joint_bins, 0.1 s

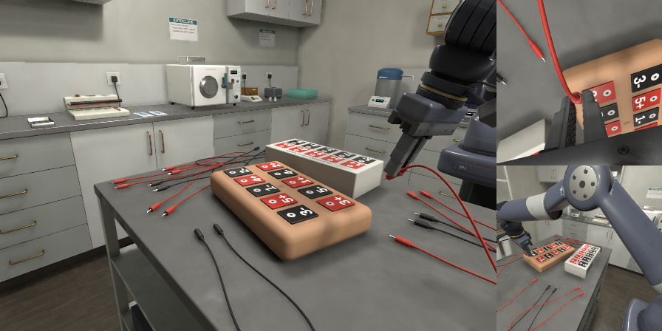R joints -4 59 43 -18 78 -72, 689 -21 1011, 5 -30 -95, 98 -17 10, 11. Torso joints 549. Base. Camera 1168 161 1170, -61 -72 -34, -77 64 2

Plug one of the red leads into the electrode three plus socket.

137 128 123 143 130 120 1 128 128 128 128
